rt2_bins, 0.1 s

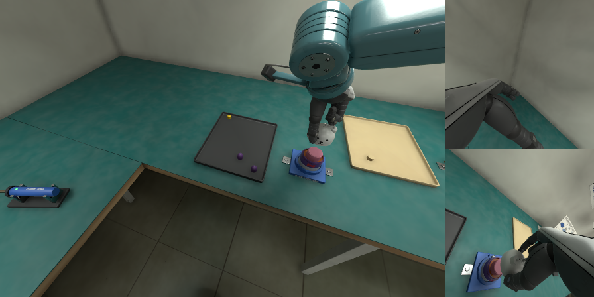R 533 -187 132, -14 -15 -98, 66 -75 2, 33, tips 15 13 124, 15 77 126, 6 45 63. L 530 153 432, 69 -45 -56, -57 -82 -4, 96, tips 15 12 123, 21 -106 124, 4 -106 125. Base. Camera 215 8 406, 66 7 -75, 10 -99 0

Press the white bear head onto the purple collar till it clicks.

0 128 127 116 128 128 128 207 128 128 128 128 128 128 128 128 128 128 128 128 128 128 128 0 128 128 128 128 128 128 128 128 128 128 128 128
